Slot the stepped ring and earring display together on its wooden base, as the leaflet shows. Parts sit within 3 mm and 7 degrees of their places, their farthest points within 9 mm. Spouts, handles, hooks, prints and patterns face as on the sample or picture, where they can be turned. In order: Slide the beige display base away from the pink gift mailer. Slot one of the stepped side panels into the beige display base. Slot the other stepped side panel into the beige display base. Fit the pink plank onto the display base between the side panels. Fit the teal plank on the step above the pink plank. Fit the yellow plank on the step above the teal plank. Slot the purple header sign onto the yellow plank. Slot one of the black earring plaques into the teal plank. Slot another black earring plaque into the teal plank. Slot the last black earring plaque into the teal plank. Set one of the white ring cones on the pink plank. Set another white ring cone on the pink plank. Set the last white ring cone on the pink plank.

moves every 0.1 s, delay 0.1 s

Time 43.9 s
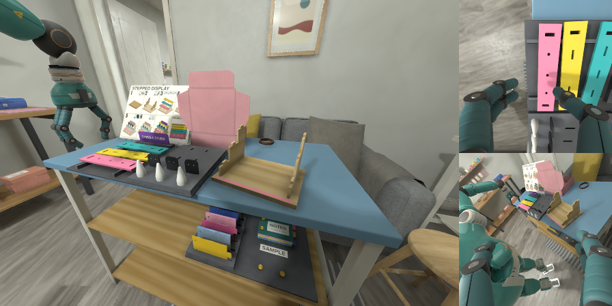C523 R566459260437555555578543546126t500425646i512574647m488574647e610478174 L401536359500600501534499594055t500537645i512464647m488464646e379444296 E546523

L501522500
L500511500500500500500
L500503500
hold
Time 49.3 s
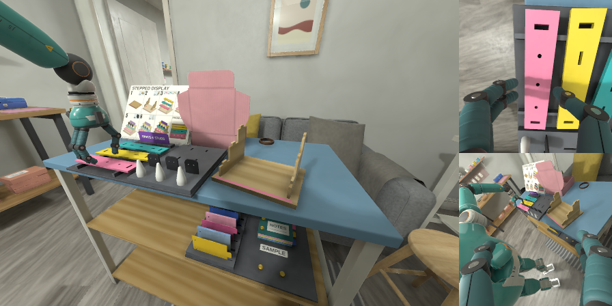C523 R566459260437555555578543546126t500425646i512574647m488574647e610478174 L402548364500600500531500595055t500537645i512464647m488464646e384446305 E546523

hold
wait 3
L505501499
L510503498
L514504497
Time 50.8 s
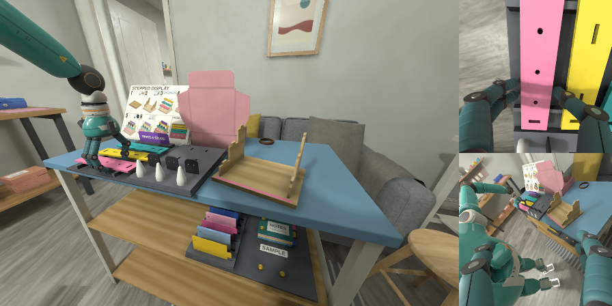C523 R566459260437555555578543546126t500425646i512574647m488574647e610478174 L410554362500600500531500595055t500537645i512464647m488464646e387446310 E546523

hold
Lt500496500i500504500m500504500
Lt500495500i500505500m500505500
Lt500495500i500505500
Lt500495500i500505500m500505500
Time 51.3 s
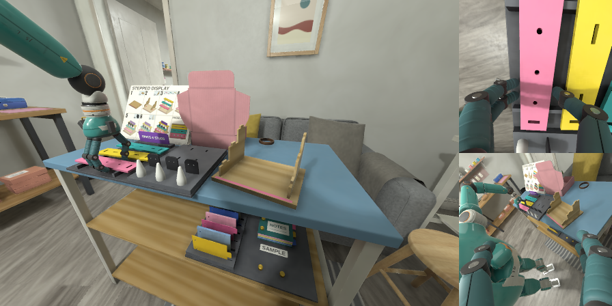C523 R566459260437555555578543546126t500425646i512574647m488574647e610478174 L410554362500600500531500595053t500535645i512466647m488466646e387446310 E546523

Lt500499500i500501500m500505500
Lt500495499i500504499m500503500
Lt500486496i500511497m500509498
Lt500477493i500517495m500515496
Lt500477493i500517496m500517496
Li500518496m500517496
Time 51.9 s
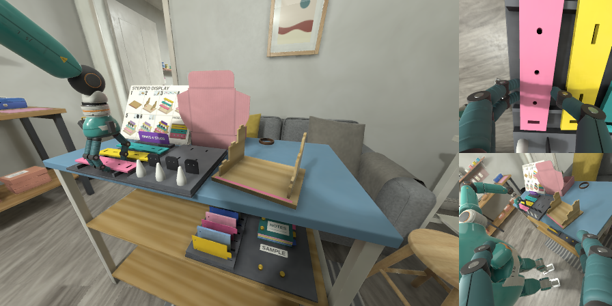C523 R566459260437555555578543546126t500425646i512574647m488574647e610478174 L410554362500600500531500595044t500531645i512470646m488470646e387446310 E546523

Lt500479494i500517496
Lt500480494m500516496
Li500516496m500515496
L500498500t500481494
L500492500t500481495
L501484499
L506475499i500515497m500514497e490499486
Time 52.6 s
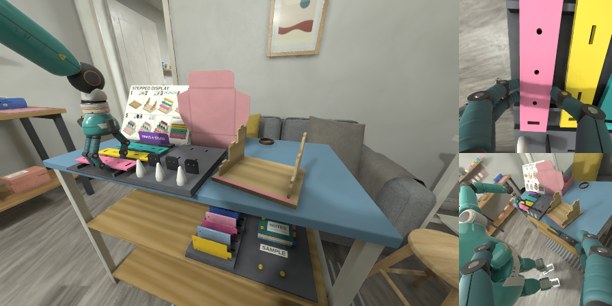C523 R566459260437555555578543546126t500425646i512574647m488574647e610478174 L410552362500600500531500595044t500531645i512470646m488470646e387446309 E546523

L512470498500501500500
L521472496
R500500500 L531479493499501500500i500515496
L542488491499502501500
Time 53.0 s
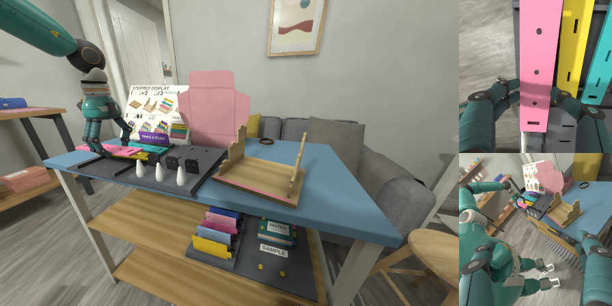C523 R566459260437555555578543546126t500425646i512574647m488574647e610478174 L416540360500600500532500595044t500531645i512470647m488470646e383445304 E546523

L549495489500503500500
L552498488500503500500
L552498488500503500500t500482495
L553499488500503500500
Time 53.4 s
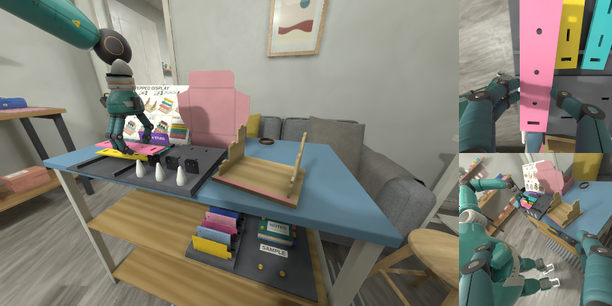C523 R566459260437555555578543546126t500425646i512574647m488574647e610478174 L434538356500600500535500594044t500531645i512470647m488470646e387445310 E546523

L553499489500503500500
L553498489500503499500
L553498489500503499500
L552498488499503500500
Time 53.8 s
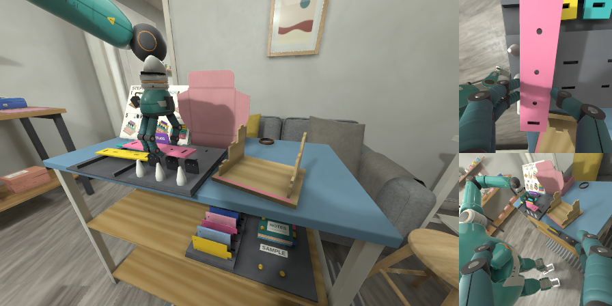C523 R566459260437555555578543546126t500425646i512574647m488574647e610478174 L460537350500600500540500592044t500531645i512470647m488470646e397446320 E546523

L552498488499503500500e540503525
L553498488500503500500e542501524
L553498489501503500500e544501521
L552499488500503500500e546504519
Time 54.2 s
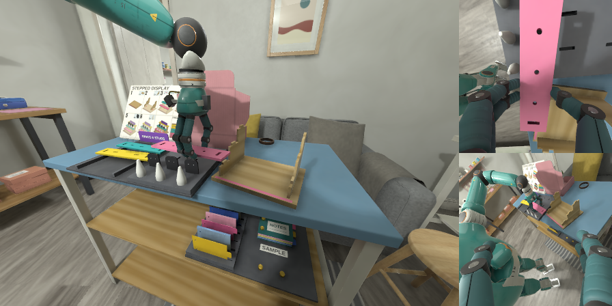C523 R566459260437555555578543546126t500425646i512574647m488574647e610478174 L483536345499600499544501590044t500531645i512470647m488470646e414448331 E546523

L552498489500503499500e547502515
L552499488500503500500
L553497489500503499500
L548501489500502500500
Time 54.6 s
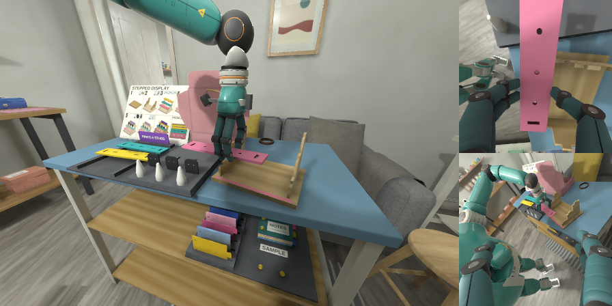C523 R566459260437555555578543546126t500425646i512574647m488574647e610478174 L506536340499600499548501588044t500531645i512470647m488470646e434449338 E546523

L542501491500502500500
L532507493
L522515495
L511519497
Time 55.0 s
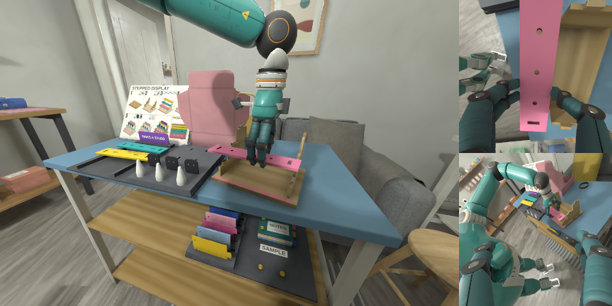C523 R566459260437555555578543546126t500425646i512574647m488574647e610478174 L522538336499600499550501586044t500531645i512470647m488470646e452452340 E546523

L504517499501500499500
L500511500
hold
hold
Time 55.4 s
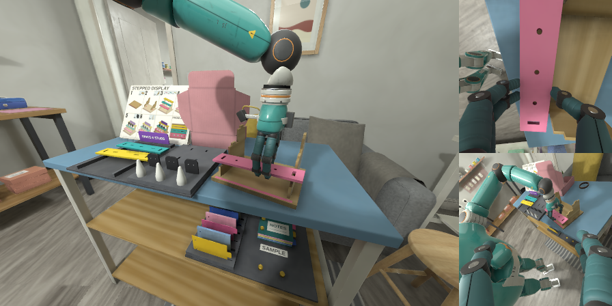C523 R566459260437555555578543546126t500425646i512574647m488574647e610478174 L524544335500600500550500587044t500531645i512470647m488470646e456455340 E546523

hold
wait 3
L502502503500500502500
L503505505501500503500
L502506504
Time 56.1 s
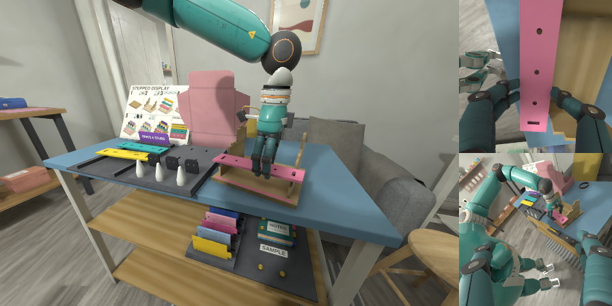C523 R566459260437555555578543546126t500425646i512574647m488574647e610478174 L525544336499600500550501587044t500531645i512470647m488470646e457456340 E546523

L500505502
L500504501
L500505500
L500505500
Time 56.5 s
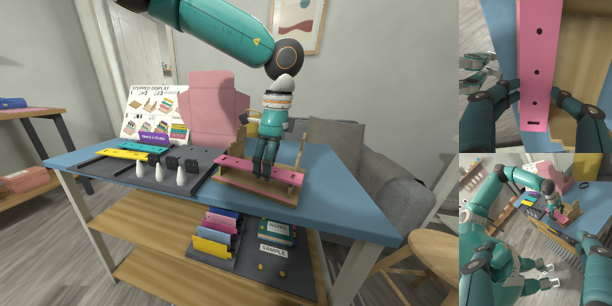C523 R566459260437555555578543546126t500425646i512574647m488574647e610478174 L525546337497600501550501587044t500531645i512470647m488470646e458457340 E546523

L500505500
L500502500
hold
hold
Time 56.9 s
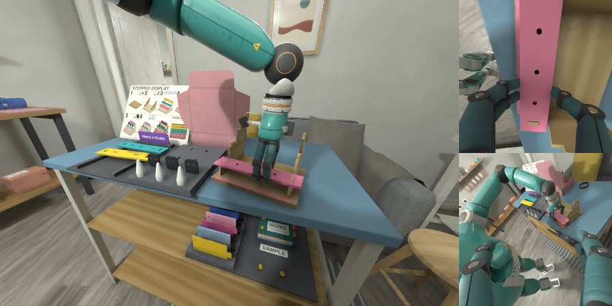C523 R566459260437555555578543546126t500425646i512574647m488574647e610478174 L525548337497600501550501587044t500531645i512470647m488470646e459458340 E546523

Lt500491498i500507498m500507498
Lt500499500i500500501m500501500
Lt500502500i500499500m500499500
L500500500t500503500i500497500m500497500
Lt500503500i500497500m500496500
Lt500505500i500495500m500495500
Lt500504500
hold
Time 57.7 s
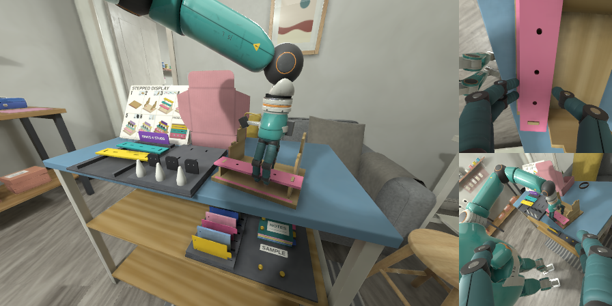C523 R566459260437555555578543546126t500425646i512574647m488574647e610478174 L525548337497600501550501587053t500536645i512466647m488466647e459458340 E546523

hold
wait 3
L500492500
L499486500
L494487501e493489499
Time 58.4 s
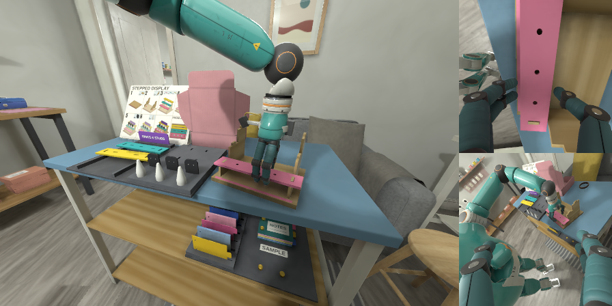C523 R566459260437555555578543546126t500425646i512574647m488574647e610478174 L525548337497600501550501587057t500538645i512463647m488463646e458458340 E546523

L486492502
L473496504
L462500505
L457501506
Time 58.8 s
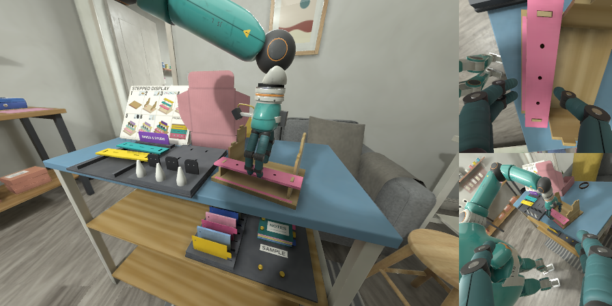C523 R566460260437555555578543546126t500425646i512574647m488574647e610478174 L519543338497600501550501586057t500538645i512463647m488463646e452454340 E546523

L459500505499500500500
L468502504
L480505502
L491507501
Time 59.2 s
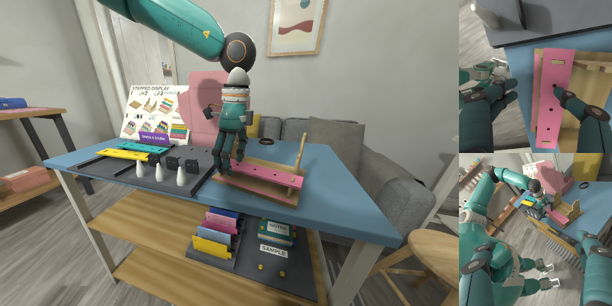C523 R566460260437555555578543546126t500425646i512574647m488574647e610478174 L503543340498600500550501587058t500538645i512463647m488463646e436452339 E546523

L497508501
L500508500
L499510500
L499510500
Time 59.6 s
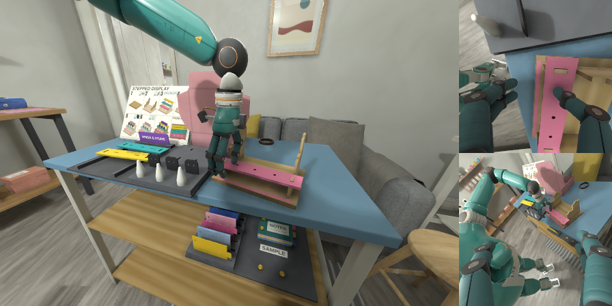C523 R566460260437555555578543546126t500425646i512574647m488574647e610478174 L500546341498600501550500586056t500537645i512463647m488463646e434453339 E546523

Lt500502502
Lt500503502
hold
L498507499t500502502i500501500m500501500
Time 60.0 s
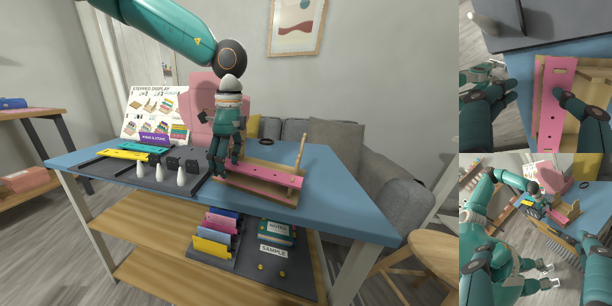C523 R566460260437555555578543546126t500425646i512574647m488574647e610479174 L500546341499600502550498587055t500536644i512463647m488463646e434453339 E546523

L498501499t500497501i500504499m500503500
L498493500t500494500i500506499m500506500
L495486503t500493499
L491481506t500502500i500499500m500499500
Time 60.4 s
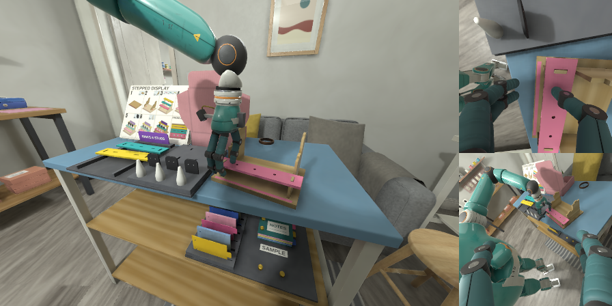C523 R566459260437555555578543546126t500425646i512574647m488574647e610478174 L499544341498600501550500586048t500533645i512467646m488467647e433453339 E546523

L479488512
L469495520500499500500m500497500
L460499526500498500500
L455500529500497500500
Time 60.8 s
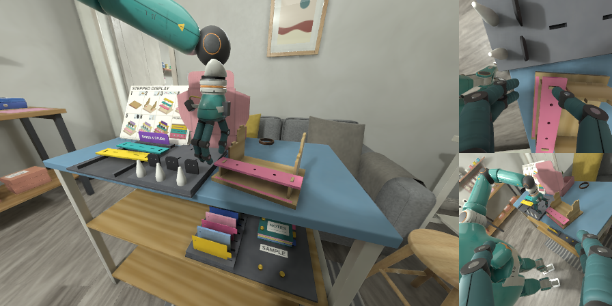C523 R566459260437555555578543546126t500425646i512574647m488574647e610478174 L491539346498600501550501587052t500535645i512466646m488466647e425450336 E546523

L453499530500497500500
L453499530500497500500
L453499530500498500500
L452500530500498500500
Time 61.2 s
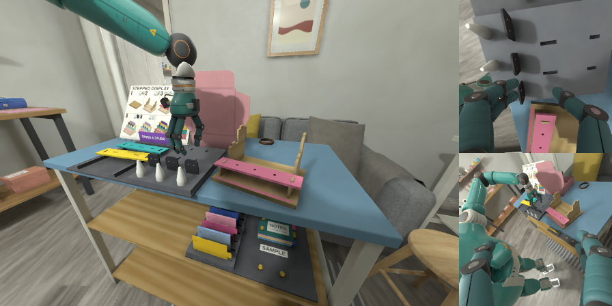C523 R566459260437555555578543546126t500425646i512574647m488574647e610478174 L469539361498600500546501589053t500536645i512466646m488465647e411449330 E546523

L452499530500497500500
L453499531500497500500
L453499531500497500500
L453500530500497500500
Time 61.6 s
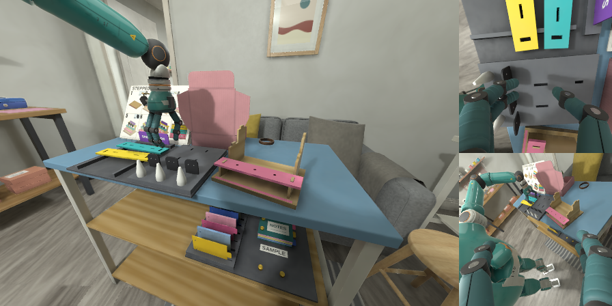C523 R566459260437555555578543546126t500425646i512574647m488574647e610478174 L451539372499600500543501590053t500536645i512466646m488465647e403448325 E546523

L453499530500497500500
L452499531500498500500
L452499531500498500500
L453499530501497500500
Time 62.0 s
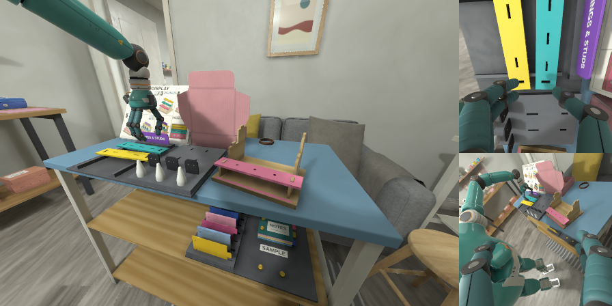C523 R566459260437555555578543546126t500425646i512574647m488574647e610478174 L428538387500600499538501592053t500536645i512466646m488465647e401449324 E546523

L456499528501497500500e512507510
L460501526
L470505522
L477513514
